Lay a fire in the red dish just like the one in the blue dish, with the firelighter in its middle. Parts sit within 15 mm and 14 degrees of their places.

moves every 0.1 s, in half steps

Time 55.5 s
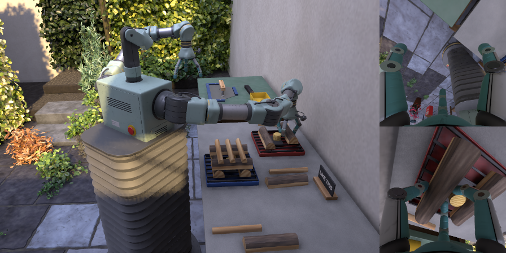C527 R618676566500600500400500499047t500461647i522518645m478518645e576619508 L495617644500600500591500459142t500582647i571459647m429459647e424566643

R496520502
hold
hold
hold
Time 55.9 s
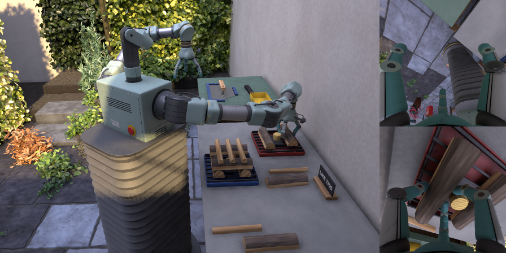C527 R618678567500600500400500499047t500461647i522518645m478518645e576621509 L495617644500600500591500459142t500582647i571459647m429459647e424566643

hold
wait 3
R496496496
hold
hold
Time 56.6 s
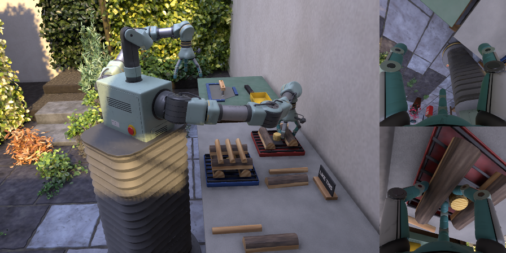C527 R618678567500600500400500499047t500461647i522518645m478518645e576621508 L495617644500600500591500459142t500582647i571459647m429459647e424566643

R496494498
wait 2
R496500500
R496506502
R496512502
